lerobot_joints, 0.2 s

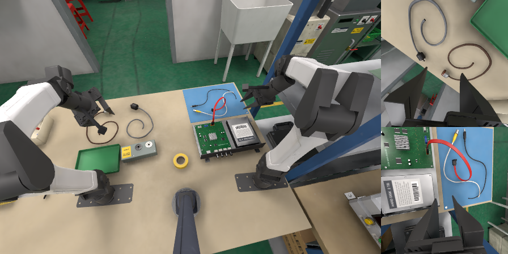R joints -17 2 111 59 67 59, 367 -288 110, 25 34 -91, 92 21 33, 34. L joints -13 -14 122 46 79 20, 339 313 110, 46 -10 -88, -42 85 -32, 75. Camera -89 -6 632, 56 -5 -83, -9 -100 0
{"right_j1.pos": -17.0, "right_j2.pos": 2.3, "right_j3.pos": 110.6, "right_j4.pos": 58.5, "right_j5.pos": 66.9, "right_j6.pos": 59.4, "right_grip.pos": 45, "left_j1.pos": -12.6, "left_j2.pos": -14.0, "left_j3.pos": 121.6, "left_j4.pos": 46.4, "left_j5.pos": 78.7, "left_j6.pos": 20.1, "left_grip.pos": 100}

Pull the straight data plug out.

{"right_j1.pos": -10.1, "right_j2.pos": 2.6, "right_j3.pos": 109.1, "right_j4.pos": 61.7, "right_j5.pos": 70.1, "right_j6.pos": 49.5, "right_grip.pos": 45, "left_j1.pos": -12.6, "left_j2.pos": -14.0, "left_j3.pos": 121.6, "left_j4.pos": 46.4, "left_j5.pos": 78.7, "left_j6.pos": 20.1, "left_grip.pos": 100}
